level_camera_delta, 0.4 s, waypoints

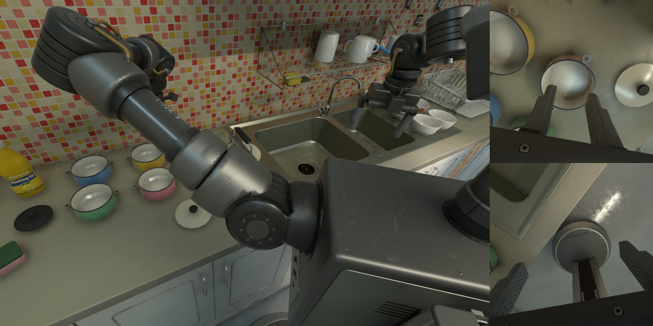R 392 356 572, 0 100 0, 98 0 -20, 110. L -242 495 633, 0 100 0, 73 0 -68, 36. Base. Camera 678, 4 66 75, 100 -7 0

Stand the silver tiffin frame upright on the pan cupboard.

R500500499500500500500 L500499499500500500500 B500500381
